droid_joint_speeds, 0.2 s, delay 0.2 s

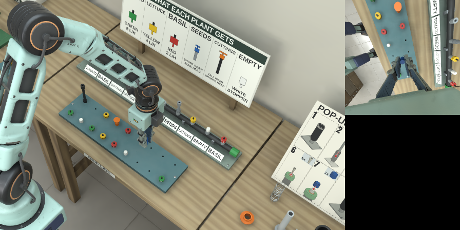R joints -14 31 -32 118 26 39 55, 443 -92 98, -1 0 -100, 100 1 -1, 13. Torso joints 416. Base. Camera -144 -575 1290, 49 33 -81, 62 -78 6

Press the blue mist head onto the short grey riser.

[0.07, 0.28, 0.01, -0.86, -0.04, 0.59, 0.23, 1.00, 0.000, 0.000, 0.000, 0.00]
